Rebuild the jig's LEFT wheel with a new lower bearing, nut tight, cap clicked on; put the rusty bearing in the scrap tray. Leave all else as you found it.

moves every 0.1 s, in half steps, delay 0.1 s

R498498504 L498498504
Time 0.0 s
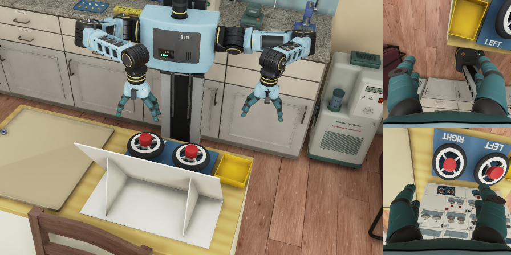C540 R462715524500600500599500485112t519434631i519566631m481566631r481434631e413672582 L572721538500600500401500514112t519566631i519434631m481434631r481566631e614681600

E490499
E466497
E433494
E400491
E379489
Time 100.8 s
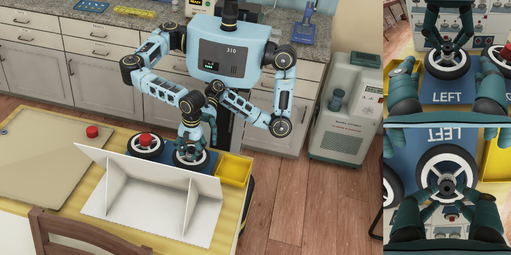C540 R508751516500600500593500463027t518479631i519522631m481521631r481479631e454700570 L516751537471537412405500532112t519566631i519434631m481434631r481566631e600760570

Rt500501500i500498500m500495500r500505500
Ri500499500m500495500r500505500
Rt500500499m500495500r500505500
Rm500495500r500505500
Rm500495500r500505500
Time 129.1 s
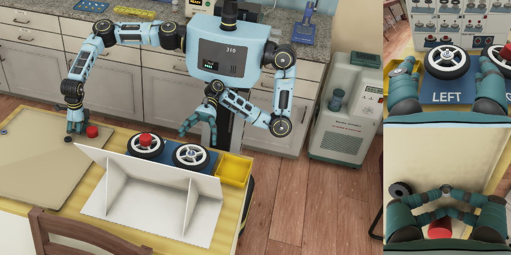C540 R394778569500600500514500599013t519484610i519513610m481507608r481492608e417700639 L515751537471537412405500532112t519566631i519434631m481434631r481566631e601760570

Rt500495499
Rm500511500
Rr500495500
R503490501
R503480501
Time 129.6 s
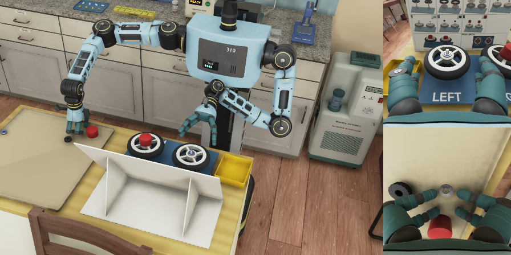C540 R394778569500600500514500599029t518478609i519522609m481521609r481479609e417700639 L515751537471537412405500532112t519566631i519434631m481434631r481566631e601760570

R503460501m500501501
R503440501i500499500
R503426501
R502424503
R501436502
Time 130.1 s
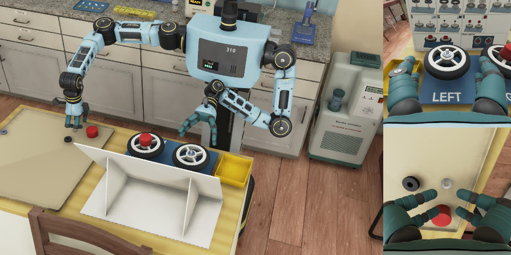C540 R394769569500600500514500599028t518478609i519522609m481522609r481478609e417698640 L515751537471537412405500532112t519566631i519434631m481434631r481566631e601760570

R504454502
R503472501
hold
hold
hold
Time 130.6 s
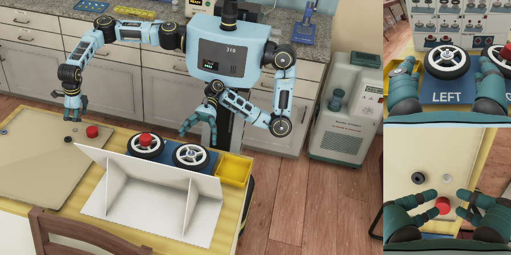C540 R394761569500600500514500599028t518478609i519522609m481523609r481478609e417697642 L515751537471537412405500532112t519566631i519434631m481434631r481566631e601760570

hold
Rt500499503i500502503m500501503r500498503
Rt500489513i500511513m500510513r500489513
Rt500475520i500527520m500527520r500473521
Rt500463518i500536519m500536519r500464519
Rt500468510i500533511m500533511r500467511
Rt500481502i500520503m500520503r500480503
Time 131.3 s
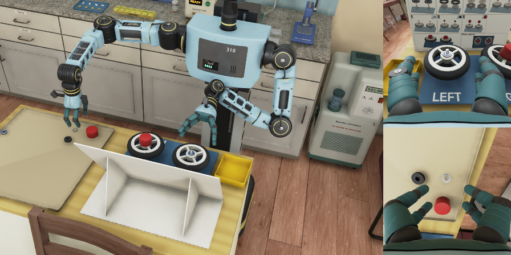C540 R394761569500600500514500599074t519454629i519544628m481544628r481456628e417697642 L515751537471537412405500532112t519566631i519434631m481434631r481566631e601760570

Rt500492500i500511500m500511500r500489500
hold
Rt500499500
R503492501t500512500i500488500m500488500r500512500
R504482502i500488500r500512500
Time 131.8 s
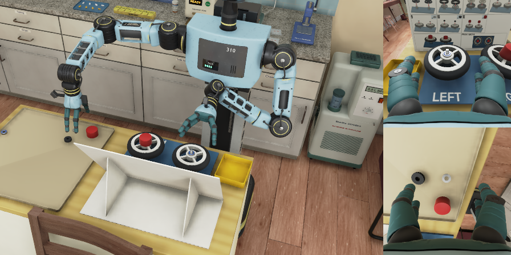C540 R394761569500600500514500599112t519434632i519566631m481566632r481434631e417697642 L515751537471537412405500532112t519566631i519434631m481434631r481566631e601760570

R509462499500496500500t500510499i500489499r500511499
R520440494500492500500t500510499i500491499m500491499r500510499
R543426485500488500500t500511499i500489499m500490499r500511499
R570422472500484500500t500512500i500488500m500490499r500512500
R596432461500482500500t500512500i500488500m500489499r500513500
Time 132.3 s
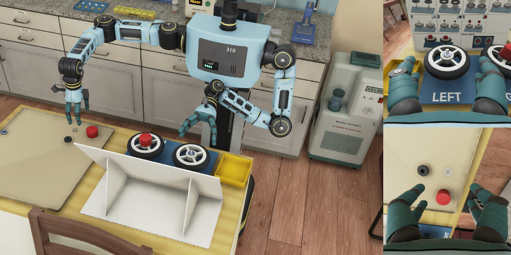C540 R397752568500600500510500600078t519454631i519548631m481548631r481453631e417696642 L515751537471537412405500532112t519566631i519434631m481434631r481566631e601760570

R615448454500480500500t500513500i500488500m500488500r500513500
R626466449500482500500t500512500i500488500m500488500r500512500
R631480449502482499500t500512500i500488500m500488500r500512500
R634490446502484499500t500505500i500489500m500488500r500506500
R636496445502484499500t500505500i500495500m500495500r500505500e500502425 Le498500501
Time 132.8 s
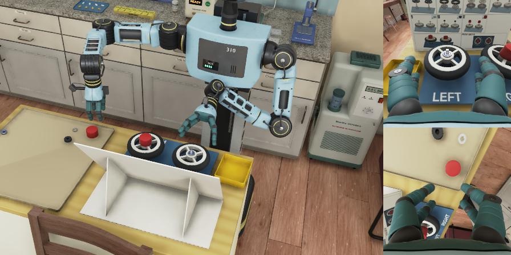C540 R420744558499600500497500600043t519472631i519531631m481532631r481470631e417696635 L515751537471537412405500532112t519566631i519434631m481434631r481566631e601760570

R636498445499484498500t500502500i500496500m500495500r500504500
R636498445499484498500t500503499i500496499m500497499r500504499
R634498446499484498500t500505499i500493499m500493499r500507499
R634498446499484498500t500502500i500498500m500498500r500502500
R634498446500486500500t500499501i500501501r500500501
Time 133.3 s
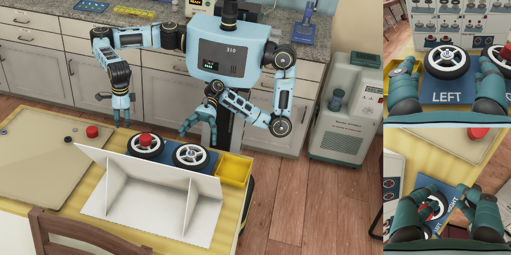C540 R446744547499600500486500599030t519477630i519523630m481524630r481476630e417697619 L515751537471537412405500532112t519566631i519434631m481434631r481566631e601760571

R636498445499486498500
R636500445499484498500i500502500
R636500445499484498500t500499500
R634500446499484498500
R634500446500484500500
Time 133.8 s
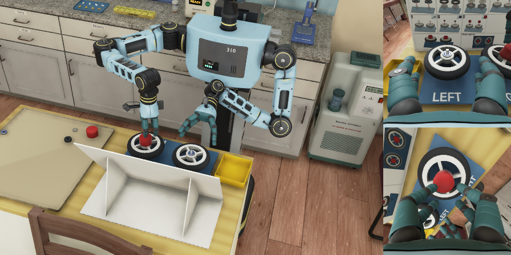C540 R473744536500600501476499597034t519475631i519525631m481525631r481475631e425699597 L515751537471537412405500532112t519566631i519434631m481434631r481566631e600760571

R634500446500484500500e584494400
R634502446499484498500
R627502451497486499500
R616504455497488499500
R595504464497490499500
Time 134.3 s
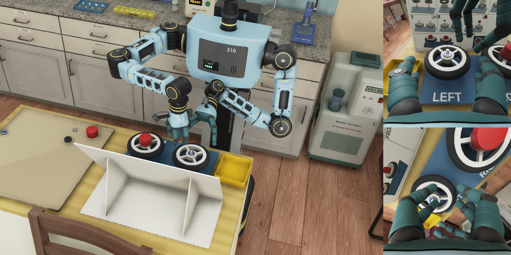C540 R498744525499600501466499594034t519475631i519525631m481525631r481475631e441698577 L516751537471537412405500532112t519566631i519434631m481434631r481566631e600760571

R568504474
R543502482499494498500
hold
hold
hold
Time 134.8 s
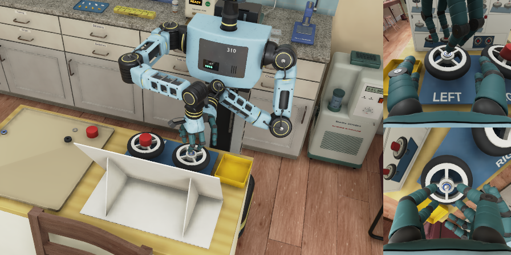C540 R510745520500600501462499592034t519475631i519525631m481525631r481475631e453698570 L516751537471537412405500532112t519566631i519434631m481434631r481566631e600760571

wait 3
R499500503
hold
hold
R499506503 L498498497497500502500
R498516504 L495496489490500504500e504502507
R497532502500502500500 L491494475483500506500e508502509
R497546502 L489494467476500508500e509500504
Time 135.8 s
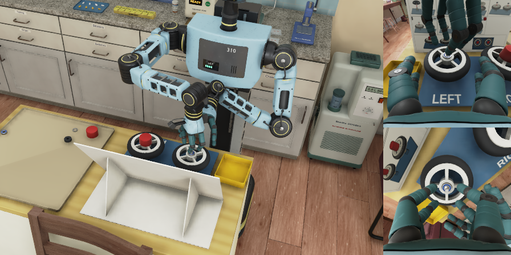C540 R510746520500600500461500592034t519475631i519525631m481525631r481475631e453698570 L515750536470534411405500532112t519566631i519434631m481434631r481566631e601760571

R498552501 L489494467476500508500
R498550501 L491494475481500507500
R501542502 L495496484
R501532502 L498498494494500502500
hold
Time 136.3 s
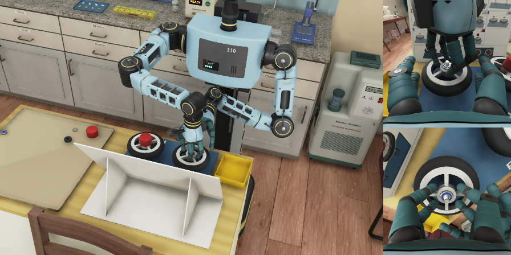C540 R509756520500600501462499593034t519475631i519525631m481525631r481475631e452703571 L513749530469522407405500531112t519566631i519434631m481434631r481566631e602760570

R501510502
hold
hold
hold
Rt500505500i500495500m500496500r500506500
hold
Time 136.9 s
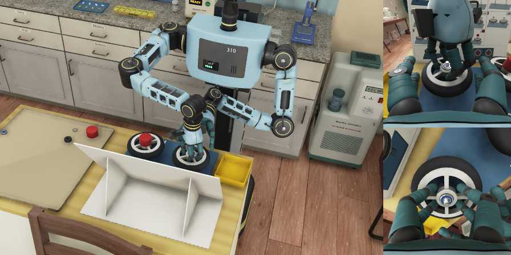C540 R509758520500600501462499593034t519475631i519525631m481525631r481475631e452704571 L513749530469521407405500532112t519566631i519434631m481434631r481566631e602760570

Rt500505500m500496500r500506500
Rt500505500i500495500m500496500r500501500
Rt500505500i500496500m500496500
Rt500505500i500496500m500501500
Rt500500499i500495500m500501500
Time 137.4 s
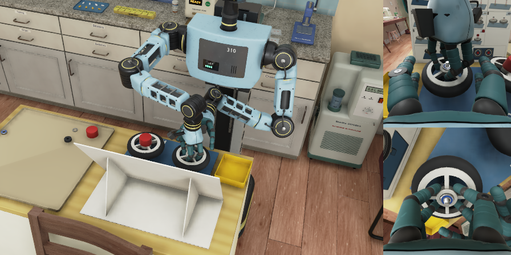C540 R509758520500600500462500593020t519482631i519519631m481520631r481479632e452704571 L513749530469521407405500532112t519566631i519434631m481434631r481566631e602760570

hold
Rt500513495i500483493m500480493r500520493
Rt500526488i500466480m500463481r500537480
Rt500529484i500462473m500459474r500543472
Rt499520490i500470481m500465480r500536479
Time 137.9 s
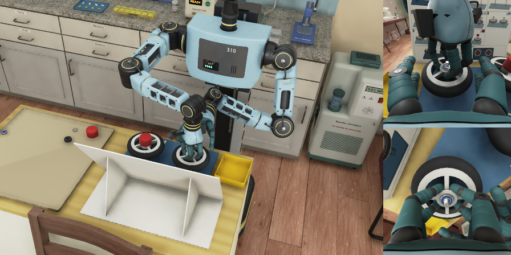C540 R509758520500600501462499593008t519488629i519512630m481518631r481481631e452704571 L513749530469521407405500532112t519566631i519434631m481434631r481566631e602760570

Ri500471482m500466481r500535480
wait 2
R502496503498500501500
hold
R501496502498508501500
R501496502500516500500
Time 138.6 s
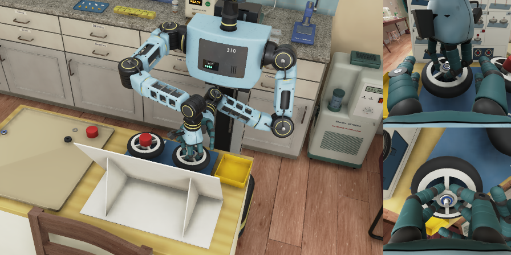C540 R509758520500600500462500593006t520490628i519512629m481518631r481481631e452704571 L513749530469521407405500532112t519566631i519434631m481434631r481566631e602760570

R501496502500530500500
R501498502500540500500 L501498502
R501498502500548500500
R499498503500550500500 L500498500
R501498502500552500500 L497500492497500502500
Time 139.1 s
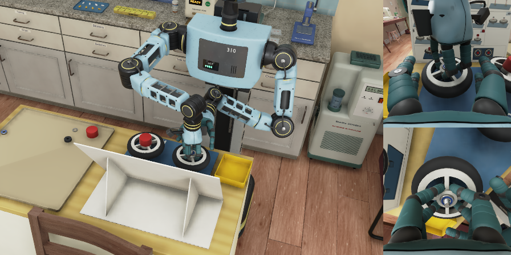C540 R509758520500600500485500599006t520490628i519512629m481518631r481481631e452704571 L513749530469521407405500532112t519566631i519434631m481434631r481566631e602760570

R501498502498552501500 L494504483494500502500
R501498502498552501500 L490508466490500504500
R501498502500550500500 L487512456489500505500
R501498502500544500500 L487516461490500504500
R501498502500534500500 L491520475
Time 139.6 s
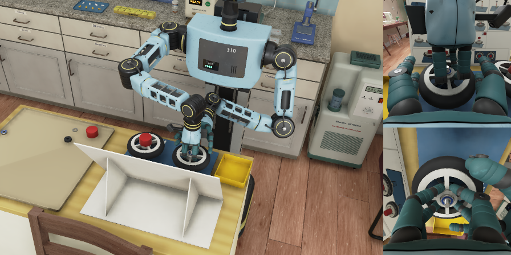C540 R509758520500600500520500598006t520490628i519512629m481518631r481481631e452705571 L511750525469516406405500531112t519566631i519434631m481434631r481566631e602759569

R501498502500522500500 L496516490
Rt499520488i500468478m500462476r500539476
Rt499520489i500469479m500463477r500538477
Rt499517491i500472482m500466481r500535480
hold
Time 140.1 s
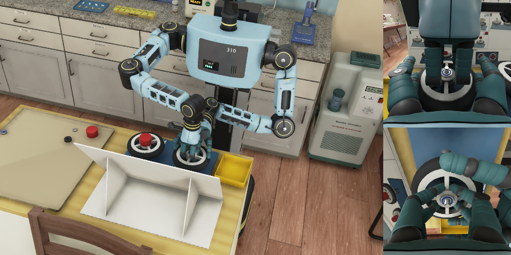C540 R509758520500600500532500595006t520490628i519512629m481518631r481481631e452705571 L510753522469514406405500531112t519566631i519434631m481434631r481567631e602759568

hold
Lm500499500r500499499
R501496502
R501492502
R501486502
R501478502t499519490i500470480m500464478r500537478
R501474502t499521488i500466476m500460474r500541474 Lr500499501
R501472502t499524485i500463472m500457470r500544469
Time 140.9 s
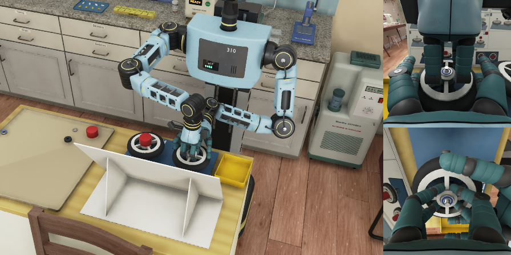C540 R509757520500600500532500595005t520490628i519512629m481518631r481481631e452705571 L510753522469514406405500531112t519566631i519434631m481434631r481566630e602759568

R501468502t498525485i500462470m500456468r500545467 L501500502
R501462502
R501460502
R499460503
R501466502
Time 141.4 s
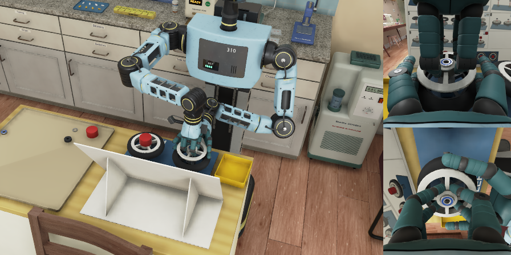C540 R509750520500600500532500595003t520491628i519511629m481518631r481481631e452702571 L510753522469514406405500531112t519566631i519434631m481434631r481566631e602759568

Lr500499501
R501488502t499519489i500468478m500461475r500540474
Rt499516492i500473484m500466481r500535480
hold
Rm500465480 Lm500500499
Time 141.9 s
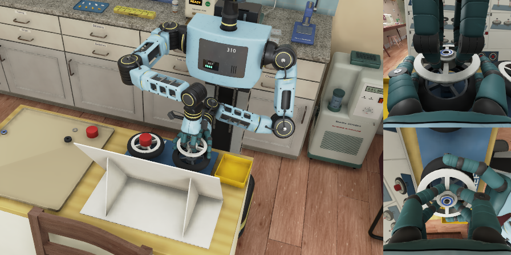C540 R509746520500600500532500595004t520491628i519511629m481518631r481481631e452700570 L510753522469514406405500531112t519566631i519434631m481434631r481566631e602759568

hold
L501496502
L503486505
R501494502 L506482517506500498500e496500498
R501486502 L513482536516500495500m500500501r500499500e497502507
R500478504 L519488557524500492500r500500499e494508520
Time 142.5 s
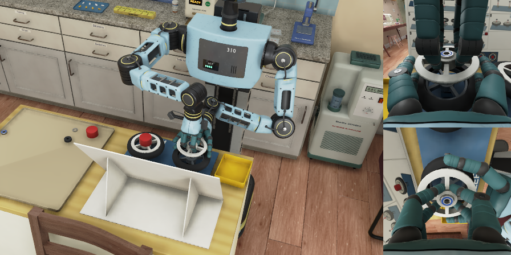C540 R509746520500600500532500595004t520491628i519511629m481518631r481481631e452700570 L511752523469515406405500531112t519566631i519434631m481434630r481566632e602759568

R500472504 L525492574531500490500e491512531
R499476503 L524496575531500490500e488514538
R501484502 L519498561525500491500r500501500e488514541
R501492502 L513498539517500494500e491510534
L507498522
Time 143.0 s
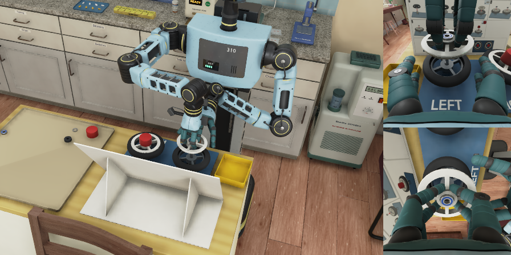C540 R509742520500600500532500595004t520491628i519511629m481518631r481481631e452698570 L515750535470533411405500532112t519566631i519434631m481434631r481566631e601761574

hold
hold
hold
hold
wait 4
R486498504
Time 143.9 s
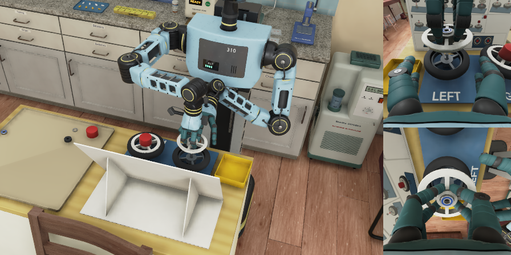C540 R509742520500600500532500595004t520491628i519511629m481518631r481481631e452698570 L515750538471538412405500532112t519566631i519434631m481434631r481566631e600761576

R470498505
R446500508
R425500509
R401500512
R380500516
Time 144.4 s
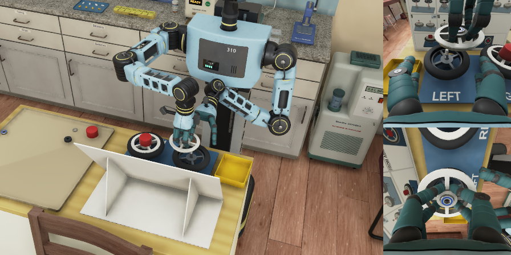C540 R501742521500600500532500595004t520491628i519511629m481518631r481481631e448698573 L515750538471538412405500532112t519566631i519434631m481434631r481566631e600761576

R367500518
R361498519
R358498518t498519490i500469480m500462476r500539475
R358500518t498522487i500465475m500458471r500543470
R358500518t498517491i501471482m501464479r501537478
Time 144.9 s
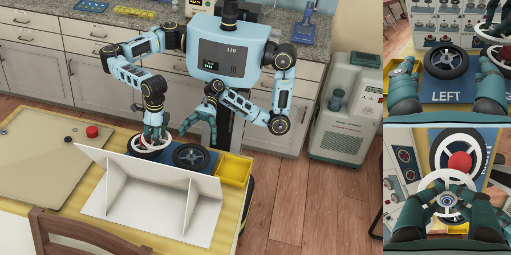C540 R474742524501600500532500595004t520491628i519511629m481518631r481481631e433699586 L515750538471538412405500532112t519566631i519434631m481434631r481566631e600761576

R358500518m501463478
R360500517t499520489i500467478m500460474r500541473
R360498517i500468479r500540474
R360498517i500467478r500541473
R358498518t498523486i500464473m500457469r500544468
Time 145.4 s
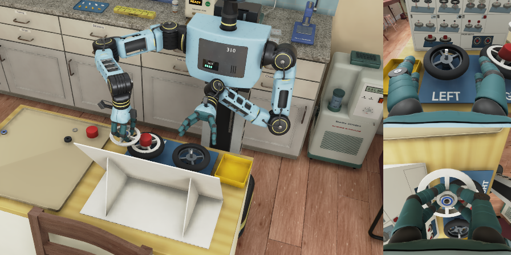C540 R445742527501600500532500595004t520491628i519511629m481518631r481481631e424698599 L515750538471538412405500532112t519566631i519434631m481434631r481566631e600761576

R361500519t498524485i500463471m500455467r500546466
R361504519
R362514518
R364526517
R373548516
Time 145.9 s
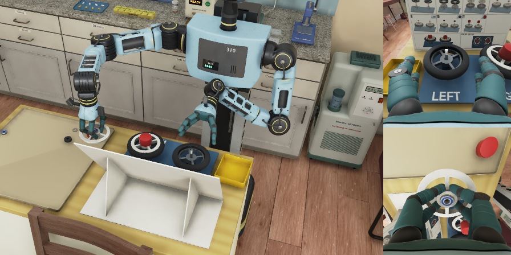C540 R417744530501600500532499595003t520491628i519511629m481518631r481481631e421698606 L515750538471538412405500532112t519566631i519434631m481434631r481566631e600761576

R388570514
R413594512
R435610510
R462608507
R482596505
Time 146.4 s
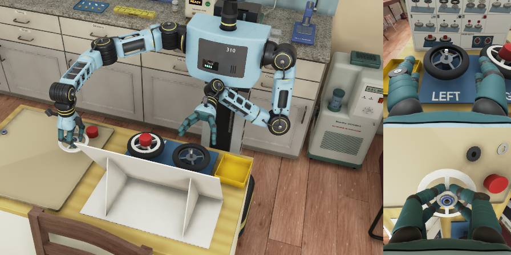C540 R397760533501600500532499595003t520491628i519511629m481518631r481481631e422702605 L515750538471538412405500532112t519566631i519434631m481434631r481566631e600761576

R496570500
R500548500
hold
Rt498519489i501469479m501461474r501540473
Rt499515492i501474484m501466480r501535479
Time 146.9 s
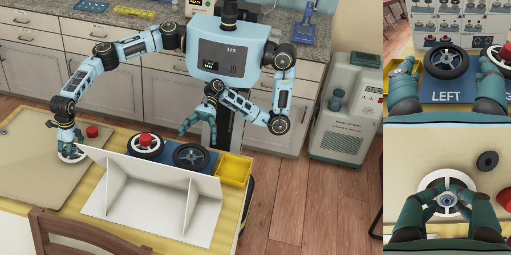C540 R395772533500600500532500595003t520491628i519511629m481518631r481481631e423707604 L515750538471538412405500532112t519566631i519434631m481434631r481566631e600761576

Ri501474484r501536479
Rr501536479
R504498502
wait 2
R503498501
Rt499508497i500486494m500481492r500520492
Rt500501500i500499500m500499500r500499500
Rt500498500i500502500m500502500r500498500
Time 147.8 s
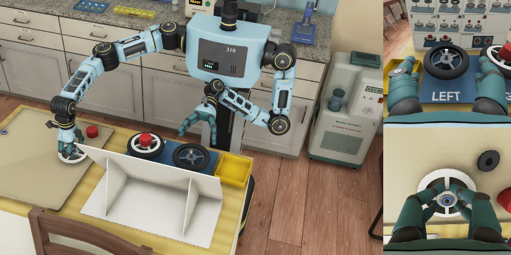C540 R395772533500600500532500595005t520490628i519511629m481519631r481481631e423707604 L515750538471538412405500532112t519566631i519434631m481434631r481566631e600761576

Rt500496500i500503500m500504500r500496500
Rt499490501i500509500m500508500r500493500
Rt499486502i500512501m500508500r500493500
R503492501i500511501m500506500r500495500
R503484501t499494501i500506501m500501500r500500499
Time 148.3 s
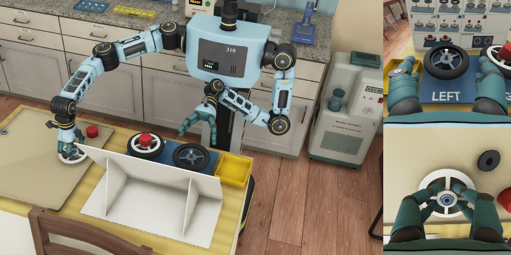C540 R395772533500600500532500595023t519480630i519520630m481526631r481474631e423707604 L515750538471538412405500532112t519566631i519434631m481434631r481566631e600761576

R504468502m500498500r500502500
R502450503
R502444503
R501448502
R503462501
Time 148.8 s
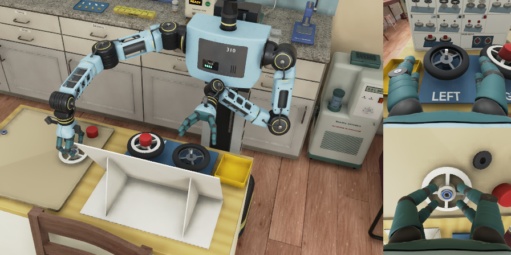C540 R395766533500600500532500595035t519475631i519526631m481526631r481474631e422705605 L515750538471538412405500532112t519566631i519434631m481434631r481566631e600761576

R503478501
hold
hold
hold
hold
hold
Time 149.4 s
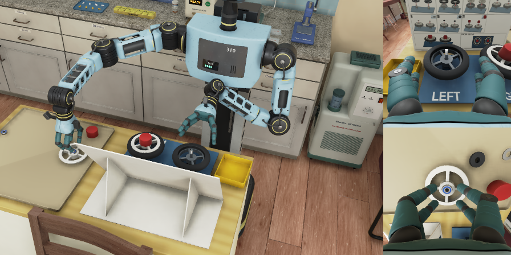C540 R395762533500600500532500595035t519475631i519526631m481526631r481474631e422703605 L515750538471538412405500532112t519566631i519434631m481434631r481566631e600761576

R504498502
R506496501
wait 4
Lt500495502i500503501m500503501r500497501
Lt500470509i500516506m500514506r500484506
Lt500442507i500535509m500534509r500465509
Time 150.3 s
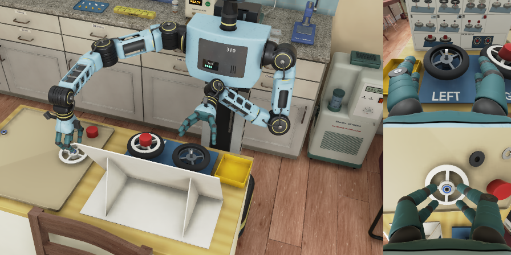C540 R396761533500600500532500595035t518475631i519526631m481526631r481474631e422703605 L515750538471538412405500532112t519563632i519435631m481435632r481565631e600761576

Lt500422494i500549508m500543508r500451508
Lt500427480i500542504m500540504r500458504
Lt500451477i500528500m500527500
Lt500474483i500512499m500513499r500488499
Lt499487491i500511499m500506499r500497499
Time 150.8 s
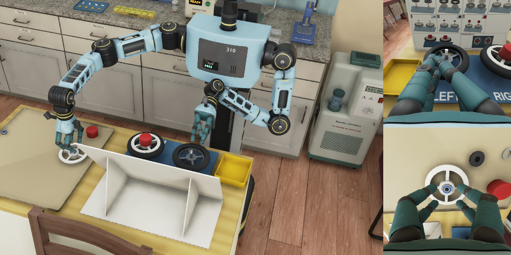C540 R396761533500600500532500595035t519475631i519526631m481526631r481474631e422703605 L515750538471538412405500532000t519482630i519471641m481482640r481515640e600761576

Lt496494495i500517495m500510494r500497495
Lt490505499i500518483m500507484r500498484
Lt486518503i500519470m500501474r500499471
Lt488518502i500512471m500498472r500502472
Lt493512501i500510475m500495478r500503481
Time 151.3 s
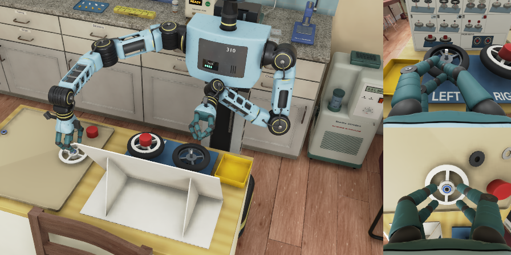C540 R396761533500600500532500595035t518475631i519526631m481526631r481474631e422703605 L515750538471538412405500532000t507491631i519483626m481492623r481509622e600761576

Lt496506500i500500489r500503491
Lt498501499i500497496m500498494r500504497
Lt499500500i500498497m500498498r500502497
R503494501500498500500m500499500 Lt499499500i500500497m500499499r500500496
R504484502500494500500 Lt499499500i500501497r500499497
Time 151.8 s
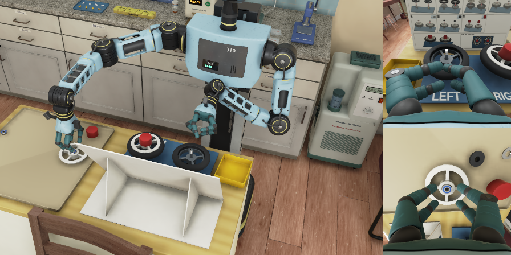C540 R396761533500600500532500595035t519475631i519526631m481526631r481474631e422703605 L515750538471538412405500532000t502500631i519486608m481488606r481514608e600761576

R508468502500488500500 Lt499500500
R515450502499478498500 Lt499500501i500501499
R531436500499470498500
R549430495498460497500
R570434494500456496500e497476502
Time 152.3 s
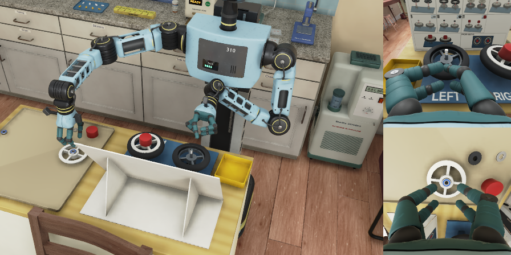C540 R398754532501600500520500598035t518475631i519526631m481525631r481474631e421701606 L515750538471538412405500532000t501499632i519487606m481488606r481513606e600761576

R585444492500452496500
R601458491501452494500
R614470490501452494500
R625480488501452494500
R634488487501452494500
